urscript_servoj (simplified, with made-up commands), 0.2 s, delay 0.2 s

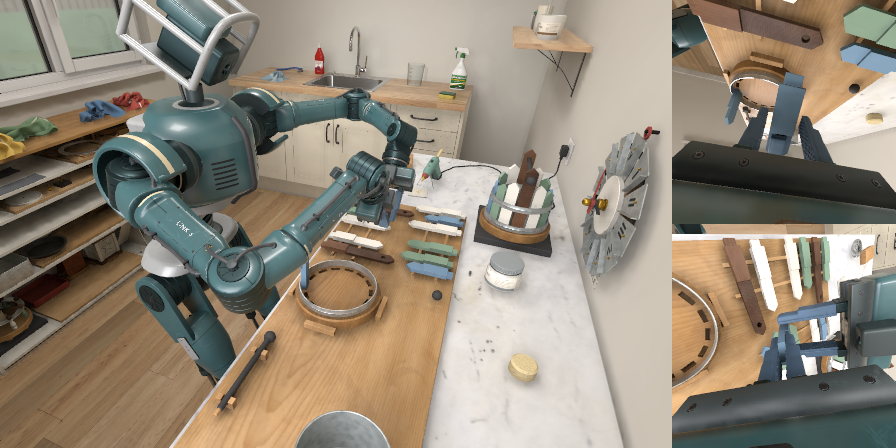R joints 75 22 -65 96 92 -73 -110, 455 65 1051, 0 64 -77, 1 77 64, 7. L joints 94 51 -92 104 120 -59 135, 456 93 1032, -1 -65 -76, 100 0 -1, 43. Torso joints 403. Base. Camera 637 -705 1501, -30 80 -53, 93 36 2
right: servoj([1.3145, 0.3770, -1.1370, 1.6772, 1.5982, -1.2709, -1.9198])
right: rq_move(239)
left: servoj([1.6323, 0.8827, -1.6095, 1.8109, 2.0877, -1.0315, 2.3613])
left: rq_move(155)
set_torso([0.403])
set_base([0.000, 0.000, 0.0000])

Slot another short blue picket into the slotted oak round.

right: servoj([1.4019, 0.4290, -1.1945, 1.8122, 1.4653, -1.3608, -1.4728])
right: rq_move(255)
left: servoj([1.6443, 0.7812, -1.5827, 1.6170, 2.0770, -1.2289, 2.0625])
left: rq_move(181)
